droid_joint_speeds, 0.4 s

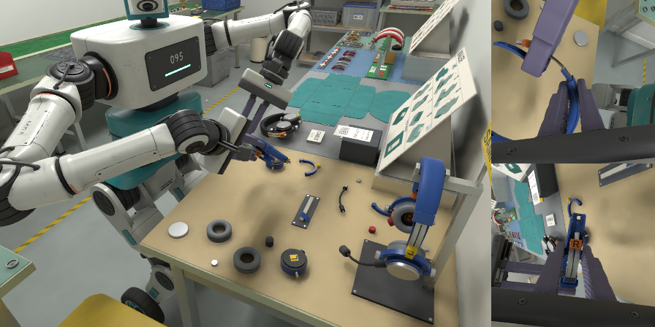R joints 69 59 -66 117 -65 53 -117, 414 -53 177, 5 82 -57, -25 -54 -80, 27. L joints 104 33 -96 108 -54 60 6, 355 -31 177, -23 -54 -81, -81 -35 46, 15. Torso joints 288. Base. Camera 746 -636 592, -43 70 -56, 86 52 -1

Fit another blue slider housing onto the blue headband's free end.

[0.07, 0.13, -0.06, 0.24, -0.01, -0.09, 0.13, 1.00, 0.00, 0.00, 0.00, 0.00, 0.00, 0.00, 0.00, 1.00, -0.001, 0.000, 0.000, 0.000]
